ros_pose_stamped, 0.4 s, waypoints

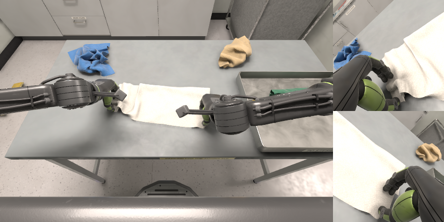R 372 -131 836, 2 0 -100, 100 -9 2, 30, tips 15 24 124, 23 70 126, 6 69 125, -10 40 66, -21 39 60. L 432 195 839, 3 -1 -100, -100 6 -3, 40, tips 15 -20 125, 24 -74 125, 6 -74 125, -10 -40 66, -22 -39 60. Base. Head 0 58. Camera 90 1 1326, 53 0 -85, 0 -100 0
right_pose: {position: {x: 0.3724, y: -0.1312, z: 0.8358}, orientation: {x: 0.739, y: 0.674, z: 0.008, w: 0.009}}
right_gripper: {position: 0.0305}
right_thumb: {thumb_x: 0.0149, thumb_y: 0.0241, thumb_z: 0.1241}
right_index: {index_x: 0.0235, index_y: 0.0697, index_z: 0.1256}
right_middle: {middle_x: 0.0063, middle_y: 0.0695, middle_z: 0.1252}
right_ring: {ring_x: -0.0099, ring_y: 0.0398, ring_z: 0.0657}
right_little: {little_x: -0.0213, little_y: 0.0388, little_z: 0.0597}
left_pose: {position: {x: 0.4316, y: 0.1952, z: 0.8386}, orientation: {x: -0.687, y: 0.726, z: -0.012, w: 0.008}}
left_gripper: {position: 0.0397}
left_thumb: {thumb_x: 0.0152, thumb_y: -0.0196, thumb_z: 0.1246}
left_index: {index_x: 0.0237, index_y: -0.0743, index_z: 0.1252}
left_middle: {middle_x: 0.0062, middle_y: -0.0743, middle_z: 0.1250}
left_ring: {ring_x: -0.0099, ring_y: -0.0402, ring_z: 0.0663}
left_little: {little_x: -0.0216, little_y: -0.0391, little_z: 0.0600}
base: {forward: 0.0000, left: 0.0000, turn_left: 0.000}
head: {pan: 0.000, tilt: 1.013}

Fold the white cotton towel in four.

right_pose: {position: {x: 0.3723, y: -0.1321, z: 0.8316}, orientation: {x: 0.737, y: 0.676, z: 0.010, w: 0.008}}
right_gripper: {position: 0.0162}
right_thumb: {thumb_x: 0.0147, thumb_y: 0.0294, thumb_z: 0.1241}
right_index: {index_x: 0.0235, index_y: 0.0591, index_z: 0.1257}
right_middle: {middle_x: 0.0063, middle_y: 0.0605, middle_z: 0.1252}
right_ring: {ring_x: -0.0100, ring_y: 0.0397, ring_z: 0.0656}
right_little: {little_x: -0.0211, little_y: 0.0388, little_z: 0.0582}
left_pose: {position: {x: 0.4316, y: 0.1952, z: 0.8388}, orientation: {x: -0.687, y: 0.726, z: -0.012, w: 0.008}}
left_gripper: {position: 0.0233}
left_thumb: {thumb_x: 0.0153, thumb_y: -0.0293, thumb_z: 0.1246}
left_index: {index_x: 0.0236, index_y: -0.0671, index_z: 0.1252}
left_middle: {middle_x: 0.0061, middle_y: -0.0658, middle_z: 0.1251}
left_ring: {ring_x: -0.0099, ring_y: -0.0403, ring_z: 0.0663}
left_little: {little_x: -0.0211, little_y: -0.0383, little_z: 0.0594}
base: {forward: 0.0000, left: 0.0008, turn_left: 0.000}
